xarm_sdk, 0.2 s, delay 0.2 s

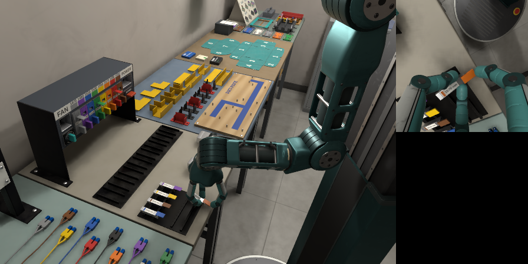R 309 -44 22, -1 0 -100, -7 100 0, 25, tips 0 -16 152, 28 16 153, -13 7 152. Base. Camera 395 551 684, -8 -81 -58, -100 4 7
arm.set_servo_cartesian([309.2, -44.3, 22.5, 179.8, -0.7, -176.1])
arm.set_gripper_position(143)
arm.move_thumb(0.0, -15.5, 152.2)
arm.move_index(27.5, 15.9, 152.6)
arm.move_middle(-12.9, 7.5, 151.5)
base.move(0.0, 0.0, 0.0)

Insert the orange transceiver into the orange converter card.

arm.set_servo_cartesian([317.5, -47.5, 24.1, 179.9, -0.2, -175.4])
arm.set_gripper_position(153)
arm.move_thumb(0.0, -17.9, 152.9)
arm.move_index(30.3, 17.4, 152.1)
arm.move_middle(-10.9, 6.0, 150.5)
